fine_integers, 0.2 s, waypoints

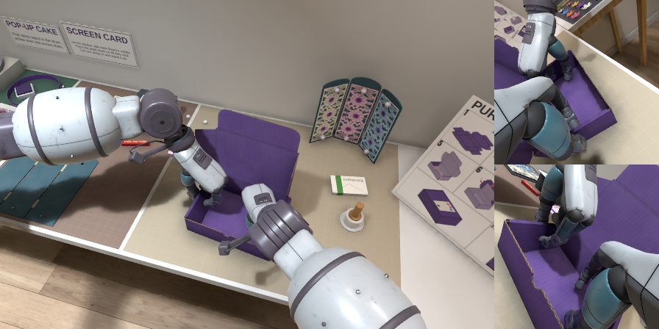R 646 -257 26, 14 -3 -99, 90 41 11, 23, tips 21 28 153, 22 89 155, 9 54 93. L 663 -113 41, 3 14 -99, 12 98 15, 0, tips 23 -45 153, 24 -74 151, 9 -56 79. Base. Camera 236 -320 745, 62 14 -77, 26 -97 3
64574,-25714,2622,16334,25289,797,2301,2074,2824,15310,2202,8912,15450,894,5418,9310,66303,-11286,4086,1847,31091,2271,0,2254,-4493,15330,2445,-7393,15062,913,-5572,7937,0,0,0

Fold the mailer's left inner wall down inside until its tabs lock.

64862,-25721,1290,16373,25217,1043,2567,2623,2531,15361,2218,8934,15427,892,5421,9323,66362,-11099,1404,1868,31035,3168,0,2450,-7437,14159,2684,-5807,14622,910,-5572,7913,-3,1,2
